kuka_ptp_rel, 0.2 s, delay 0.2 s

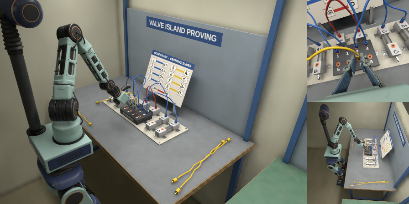R joints -55 33 -31 132 15 -17 16, 522 160 99, 65 0 -76, 1 -100 0, 16. Torso joints 420. Base. Camera -257 -981 899, 56 67 -48, 77 -63 2

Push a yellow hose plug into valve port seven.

PTP_REL {A1 0.02, A2 0.07, A3 0.03, A4 -0.06, A5 0.02, A6 -0.01, A7 0.01}
GRIP(0.0)
